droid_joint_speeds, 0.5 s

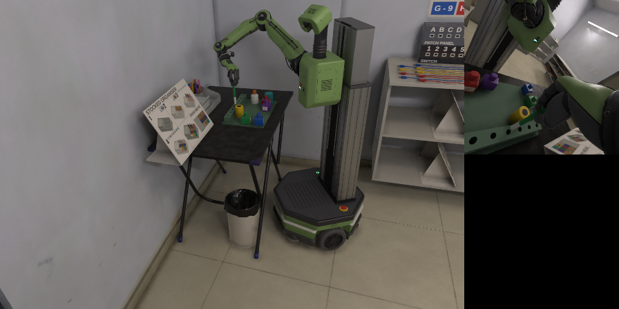R joints -29 131 92 78 47, 421 -304 884, 8 26 -96, -38 90 21, 6, tips 15 36 124, 24 56 125, 6 58 125, -10 43 56. Torso joints 459. Base. Camera 773 1611 1628, -14 -84 -53, -98 20 -6

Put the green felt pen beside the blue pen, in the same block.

[0.00, -0.04, -0.25, -0.05, 0.29, 1.00, 0.002, 0.021, -0.009, -0.002, -0.010, -0.003, 0.000, -0.009, -0.004, 0.000, 0.000, 0.000, 0.000, 0.000, 0.000, 0.000]
